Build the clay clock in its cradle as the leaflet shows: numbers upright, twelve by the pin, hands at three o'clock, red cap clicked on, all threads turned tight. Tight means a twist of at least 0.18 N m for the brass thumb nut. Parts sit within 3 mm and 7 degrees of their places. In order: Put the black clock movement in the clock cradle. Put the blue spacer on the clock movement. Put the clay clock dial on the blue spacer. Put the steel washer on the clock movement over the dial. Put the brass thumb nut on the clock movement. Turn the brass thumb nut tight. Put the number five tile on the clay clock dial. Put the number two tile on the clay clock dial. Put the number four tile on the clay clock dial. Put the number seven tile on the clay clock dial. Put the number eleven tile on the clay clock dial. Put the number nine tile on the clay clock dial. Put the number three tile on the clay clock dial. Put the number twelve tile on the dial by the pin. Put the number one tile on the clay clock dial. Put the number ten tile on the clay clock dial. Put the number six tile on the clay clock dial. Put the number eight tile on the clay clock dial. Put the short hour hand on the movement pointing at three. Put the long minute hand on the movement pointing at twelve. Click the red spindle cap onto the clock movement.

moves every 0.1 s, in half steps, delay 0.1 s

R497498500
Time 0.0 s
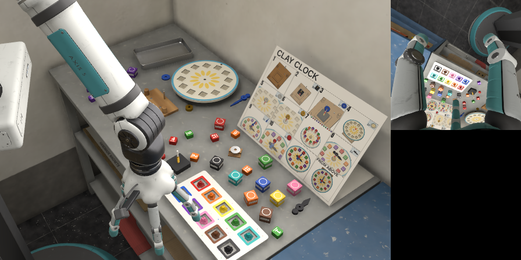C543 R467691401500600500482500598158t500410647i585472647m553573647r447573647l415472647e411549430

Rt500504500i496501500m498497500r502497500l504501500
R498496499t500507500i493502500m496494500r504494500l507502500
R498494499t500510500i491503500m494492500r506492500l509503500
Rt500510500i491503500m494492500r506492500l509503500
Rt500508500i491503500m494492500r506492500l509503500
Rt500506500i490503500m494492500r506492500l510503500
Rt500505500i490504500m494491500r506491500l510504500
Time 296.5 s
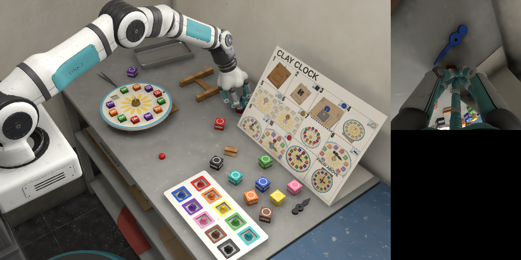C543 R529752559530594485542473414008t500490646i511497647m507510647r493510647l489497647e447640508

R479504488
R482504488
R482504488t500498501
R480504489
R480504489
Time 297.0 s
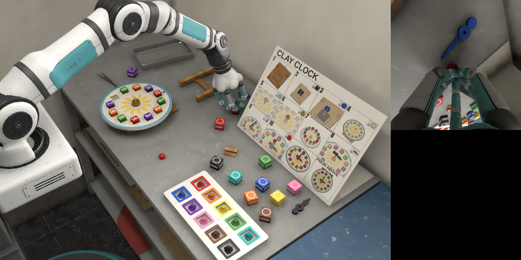C543 R525752557530594485542473413007t500490646i511497647m507510647r493510647l489497647e446635508

R477504490
R479504491
R479504494
Rt500497502
hold
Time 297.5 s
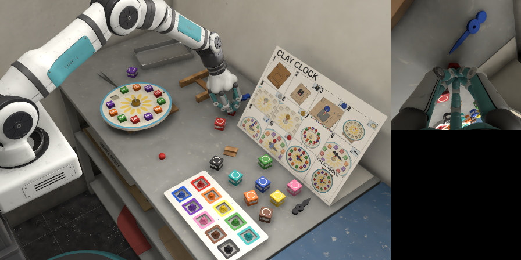C543 R520752555530594485542473414007t500490646i511497647m507510647r493510647l489497647e444631508

hold
R498490496500502503500t500494501i501499500m501501500r499501500l498499500
R497474498502506504500t500490501i505498500m503504500r497504500l495498500
R499462502508516509500t500489499i508497499m505506499r496506499l492497499
R498458503513524516500t500491499i510496500m506508500r494508500l490497500
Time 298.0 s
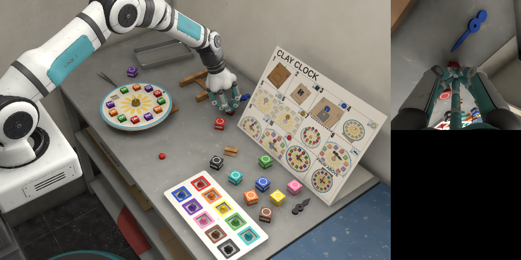C543 R520750556529595485541474413013t500484648i513496647m508511647r492511647l487496647e444629507

R498468506513526518500t500492499i511496500m507509500r493509500l489496500
R498482506512526517500r495507500
R498494503509522515500t500497500l495498500
R499496502506516512500
R497498500504508508500i501500500m501501500
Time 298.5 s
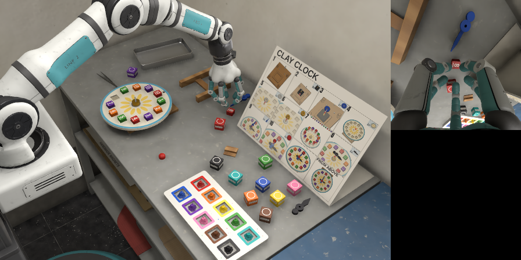C543 R519744558512599491523488403038t500473646i525492646m516522646r484521646l475492646e446629504

Ri501500500
hold
hold
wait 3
R501502496501516498500
R504508495502532497500t500504499i495502498m497496498r503496498l505502498
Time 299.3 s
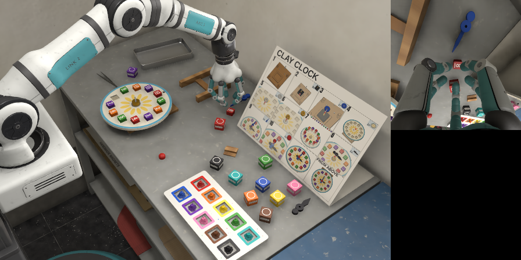C543 R518744558508599492520490402039t500472647i527491646m517523646r484522646l474491646e447630504

R507514495504544495500t500501500i499500500m499499500r501499500l501501500
R509516495505550494500t500501500i498500500m499499500r501499500l502501500
R508528493504540495500t500505498i494502497m496495497r504495497l506502497
R505536494502526497500t500500501i501500500m500500501r500500501l500499500
R504536495501514498500t500503499i496502499m497496499r503496499l504501499
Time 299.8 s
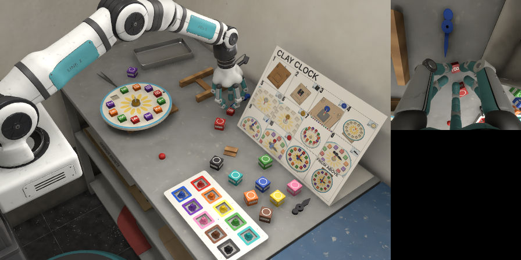C543 R520749557509599492484493402033t500475646i523492645m514520645r486519645l477493645e449634504

R504528495t500499501i503499502m502502502r498502502l497499502
R501516496t500503501i499500502m499499501r501499501l501501502
Rt500503501i498500501m498498501r501498501l502501501
R500498497t500505500i496501500m497497500r502497500l504501500
R500500497t500506500i495502500m497496500r503496500l505502500
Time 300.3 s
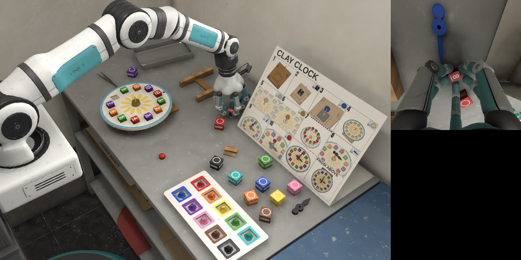C543 R521755557509599491477494403028t500478647i522493647m513518647r487518647l478493647e450639505

Rt500503500i496502500m500499500r503496500l502501500
Rt500502498i498501498m498497498r502498498l503501498
Rt500506496i492502495m494492495r505493495l509502495
Rt500510494i487504492m491488492r508488492l514504492
Rt500511495i486504493m490487492r509487492l515504492
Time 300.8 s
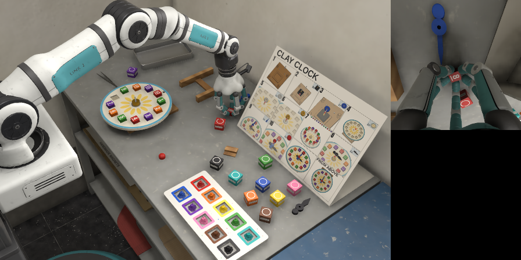C543 R521756557509599491478494403023t500481646i519494646m512516646r489516646l481494646e450639505

Rt500510495m491489492r508488492
hold
Ri488502493m491490493
R497494498l515505492
R497476498
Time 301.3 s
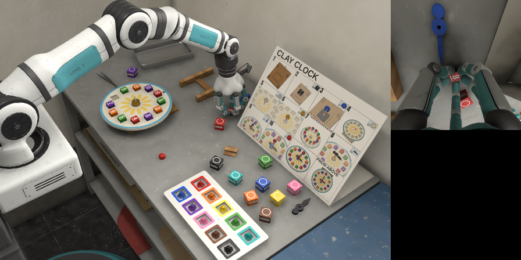C543 R521756557509599492478494403021t500482646i518495645m511514645r489515646l481494646e450639505

R498450499
R494420498502498501500
R480402499502494501500i488501494m490491494
R445410505502482501500
R409432512500470503500
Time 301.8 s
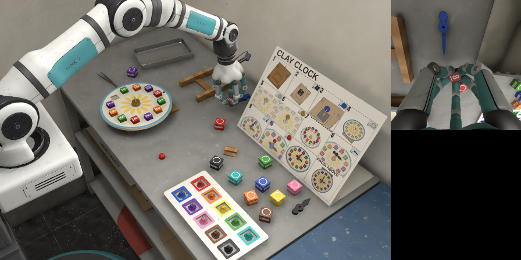C543 R519741557509599493479495402021t500482646i518495645m511515646r489515646l481494646e447627503

R386462514500464503500
R375486516500462503500
R371498515500460503500
R372498516502460504500
R372498516502460504500i488500495m489492493
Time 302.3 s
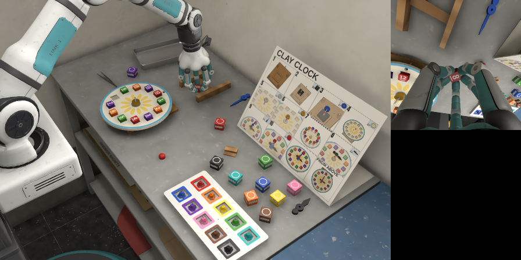C543 R489732561510599496512495401021t500482646i518495645m511515646r489515646l481494646e431606502

R372498516500460503500
R371496515502460501500
R371496515502460501500
R372498516502460501500
R375498516502460501500
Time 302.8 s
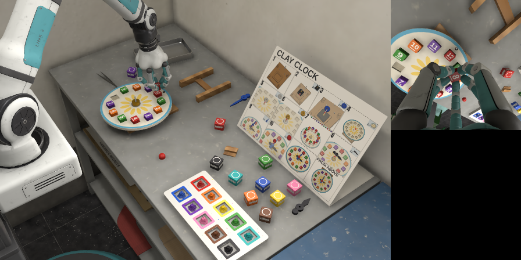C543 R455731566509600501548496412021t500482646i518495646m511515646r489515646l481494646e415596503

R381500515502462501500
R390506512502466501500
R410520510502472501500
R433534508502478501500i487499494
R459540503502488501500
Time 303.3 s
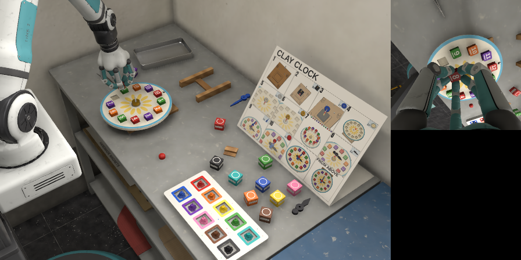C543 R425734570509600505574497433021t500482646i518495646m511515646r489515646l481494646e401593505

R482538501502494501500
R494522498
R500506497
Ri488499494m489493494
hold
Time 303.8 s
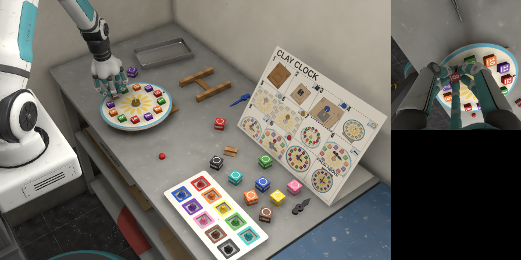C543 R419741571508600506578497438021t500482646i518494646m511515646r489515646l481494646e400596509

hold
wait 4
R500506497503498500500
R501514496504498501500
R501514496504498501500
R500508497
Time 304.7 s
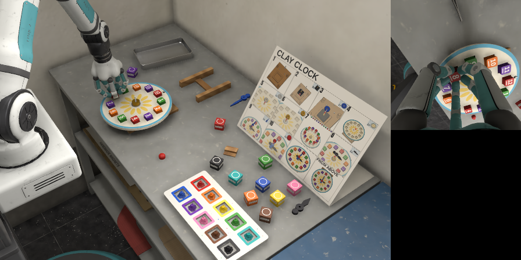C543 R419743571507599507579499438021t500482646i518494646m511515646r489515646l481494646e400597510

R500504497
R500504497
Rt500511494i488498494m489494494r508487492
hold
hold
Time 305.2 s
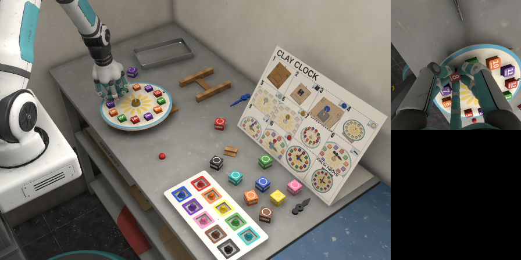C543 R419745571507599508579499438021t500482646i518494646m511515646r489515646l481494646e401598511

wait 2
Rt500506497i494499497m494497497r504494496l508503496
R498496499t500499500i499500500m500499500r500499500l501500500
Ri501500500m500501500r500501500l499500500
R500496497m500501500
Rt500500499r500500499l500500499
Rt500499500i501499500m500501500r499500500l499500500
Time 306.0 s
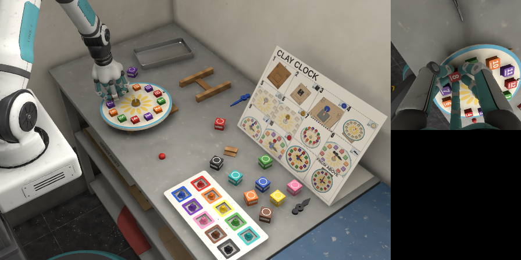C543 R419745571507599508579499438024t500480647i519494646m512516646r488517647l479493647e401598510

Rt500498500i502498500m501502500r499501500l498499500
hold
Rt500498500i501499500
R500496497i501500500m501501500r500501500
R504478498t500498500m501501500r499502500
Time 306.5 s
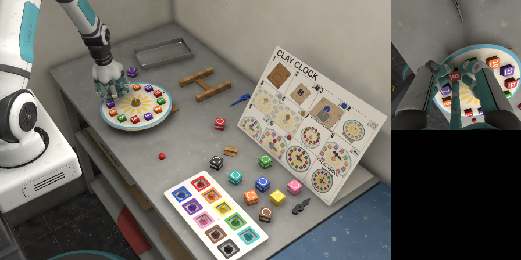C543 R419745571507599508579499438028t500478646i521493646m513518646r487517646l477492647e401598510

R514460498i501500501m501501500
R544452499500496497500i501500501
R577458500498494496500
R606474502498494496500
R620488503499492494500
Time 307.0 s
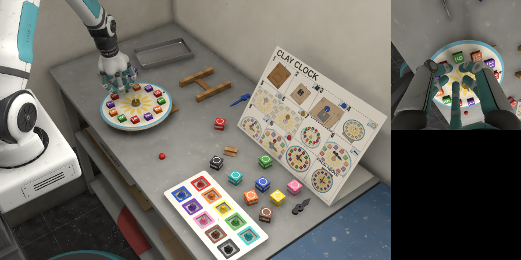C543 R428736571509599508580498440031t500476646i522493647m514519646r486519646l477492647e403594506

R626498503498492493500
R626498503498492493500
R626498503498492493500
R626498503499492492500
R626498503499492492500
